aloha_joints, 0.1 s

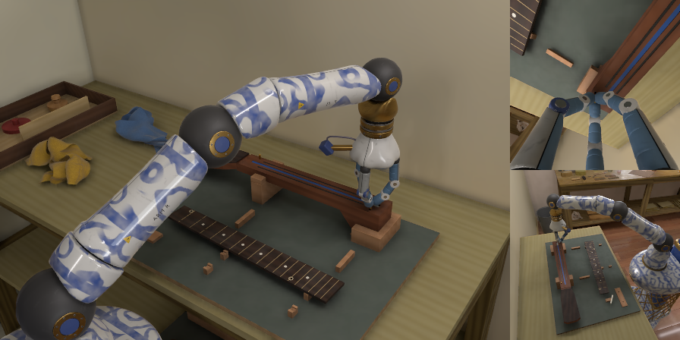R joints 17 51 -13 44 10 87 -29, 623 -225 114, 0 0 -100, 100 5 0, 1, tips 0 -8 146, 7 4 146, -8 4 146. Torso joints 504. Base. Camera -242 -632 777, 66 53 -53, 60 -80 -5
[0.294, 0.885, -0.226, 0.764, 0.177, 1.511, -0.502, 0.00, 0.000, -0.008, 0.146, 0.007, 0.004, 0.146, -0.008, 0.004, 0.146, 0.504, 0.000, 0.000, 0.000]

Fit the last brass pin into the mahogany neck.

[0.291, 0.887, -0.225, 0.758, 0.177, 1.514, -0.498, 0.00, 0.000, -0.002, 0.144, 0.000, -0.001, 0.142, -0.002, 0.001, 0.142, 0.504, 0.000, 0.000, 0.000]
